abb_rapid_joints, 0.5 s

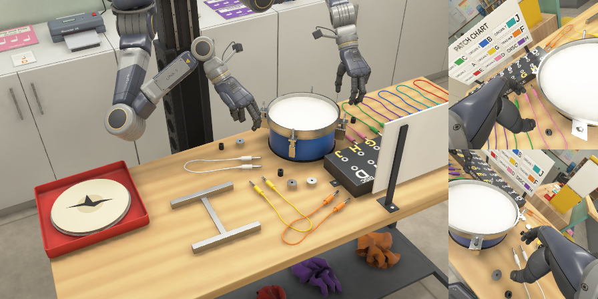R joints 33 50 -77 126 29 -98 58, 392 -35 121, -2 12 -99, 98 22 1, 72, tips 15 4 124, 23 91 126, 6 90 125, -10 40 66, -22 39 60. L joints 84 92 -98 113 78 -46 29, 452 294 121, -2 -13 -99, -99 12 1, 66, tips 15 -8 124, 23 -86 125, 6 -90 125, -10 -40 66, -21 -39 59. Torso joints 596. Base. Camera 1361 -613 866, -71 37 -60, 50 86 -6
T_ROB_R: MoveAbsJ [33.2,50.2,-76.9,126.3,29.2,-97.6,58.4], vmax, fine, tool0;
T_ROB_R: g_MoveTo 72.0;
T_ROB_R: Set_thumb [15.1,3.8,124.4];
T_ROB_R: Set_index [23.4,91.1,125.7];
T_ROB_R: Set_middle [6.4,90.5,125.4];
T_ROB_R: Set_ring [-9.9,40.1,65.8];
T_ROB_R: Set_little [-21.7,39.2,59.5];
T_ROB_L: MoveAbsJ [83.9,91.6,-97.9,112.7,78.4,-45.6,29.0], vmax, fine, tool0;
T_ROB_L: g_MoveTo 65.9;
T_ROB_L: Set_thumb [15.4,-7.5,124.3];
T_ROB_L: Set_index [23.5,-86.4,125.5];
T_ROB_L: Set_middle [6.5,-90.5,125.1];
T_ROB_L: Set_ring [-9.8,-40.0,65.7];
T_ROB_L: Set_little [-21.2,-39.0,59.4];
Set_torso [595.7];
Set_base [0.0,0.0,0.0];

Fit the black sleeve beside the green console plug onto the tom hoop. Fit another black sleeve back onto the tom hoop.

T_ROB_R: MoveAbsJ [69.2,49.7,-108.4,132.8,32.3,-71.7,26.7], vmax, fine, tool0;
T_ROB_R: g_MoveTo 31.7;
T_ROB_R: Set_thumb [15.0,24.3,124.5];
T_ROB_R: Set_index [23.4,71.0,125.6];
T_ROB_R: Set_middle [6.4,70.3,125.4];
T_ROB_R: Set_ring [-9.9,40.2,65.6];
T_ROB_R: Set_little [-21.3,39.2,58.8];
T_ROB_L: MoveAbsJ [85.5,85.4,-108.6,107.9,65.9,-38.7,23.3], vmax, fine, tool0;
T_ROB_L: g_MoveTo 30.7;
T_ROB_L: Set_thumb [15.4,-25.2,124.4];
T_ROB_L: Set_index [23.5,-70.2,125.5];
T_ROB_L: Set_middle [6.4,-70.3,125.2];
T_ROB_L: Set_little [-20.9,-39.1,59.5];
Set_base [0.0,0.1,0.0];
